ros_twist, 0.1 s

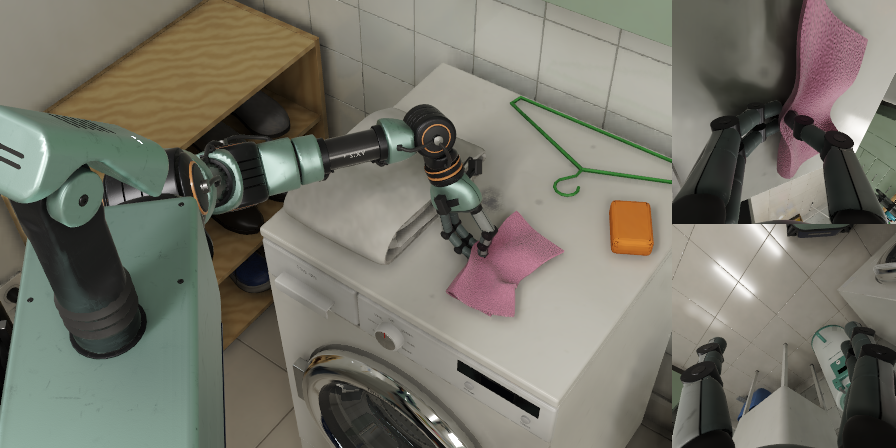R 544 -237 54, 0 0 -100, 0 100 0, 126, tips 0 -75 146, 12 74 147, -12 74 147. L 512 484 23, 30 -29 -91, 67 -61 42, 1, tips 0 8 146, 12 -10 146, -12 -10 147. Camera 249 -523 1219, 2 68 -74, 99 -11 -7

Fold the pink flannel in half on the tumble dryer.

right_twist: {linear: {x: 0.000, y: 0.000, z: 0.000}, angular: {x: 0.00, y: 0.00, z: 0.00}}
right_gripper: {position: 0.126}
right_thumb: {thumb_x: 0.000, thumb_y: 0.000, thumb_z: 0.000}
right_index: {index_x: 0.000, index_y: 0.000, index_z: 0.000}
right_middle: {middle_x: 0.000, middle_y: 0.000, middle_z: 0.000}
left_twist: {linear: {x: 0.000, y: 0.000, z: 0.000}, angular: {x: 0.00, y: 0.00, z: 0.00}}
left_gripper: {position: 0.024}
left_thumb: {thumb_x: 0.000, thumb_y: 0.080, thumb_z: 0.012}
left_index: {index_x: 0.000, index_y: -0.060, index_z: 0.005}
left_middle: {middle_x: 0.000, middle_y: -0.066, middle_z: 0.008}
